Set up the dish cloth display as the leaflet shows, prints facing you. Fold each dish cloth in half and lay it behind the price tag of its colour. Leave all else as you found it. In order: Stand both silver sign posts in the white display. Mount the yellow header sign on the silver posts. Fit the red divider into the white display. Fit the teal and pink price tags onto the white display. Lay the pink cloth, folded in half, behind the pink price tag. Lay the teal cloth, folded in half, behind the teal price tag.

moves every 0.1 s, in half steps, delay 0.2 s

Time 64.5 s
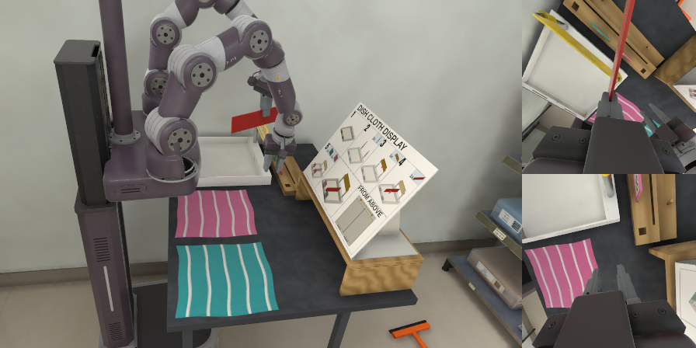C531 R525658518487597520598509520030e498547484 L512629563500600500560500420003e456529552

hold
hold
hold
L497498499500500500500 B496502505
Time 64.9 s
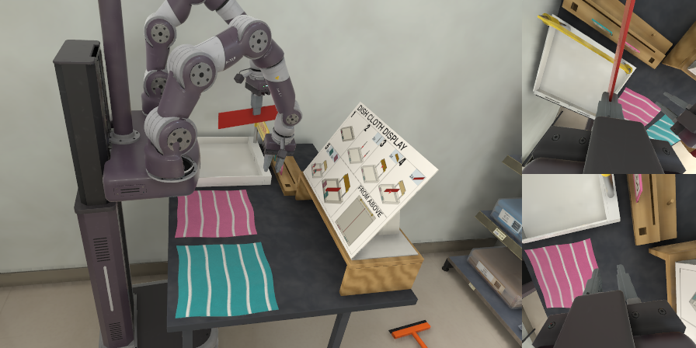C531 R525658518487597520598509520030e498547484 L507629564500600500552500415003e454528552

B486508519
B474515537
B465520549
B463520551
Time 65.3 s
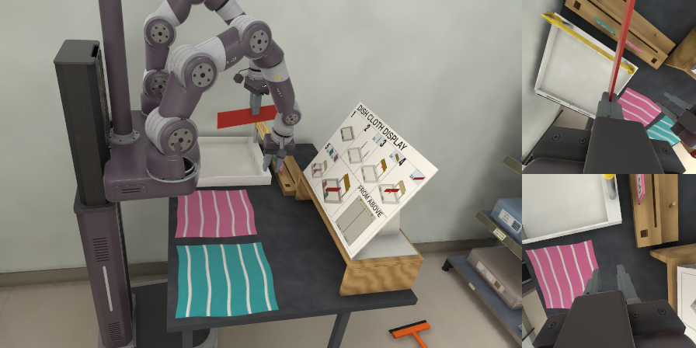C531 R521658522486597520597509523030e492546489 L502629567499600500556501417003e444528555

B469517542
B483510525
hold
hold
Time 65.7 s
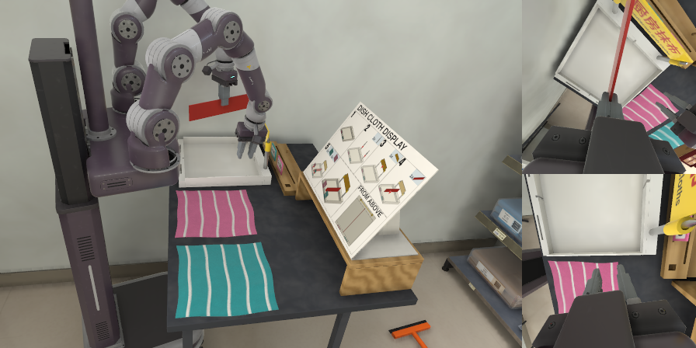C531 R499657538485597517593508535030e479546499 L474629580501600500566499425003e425528559

hold
hold
hold
hold
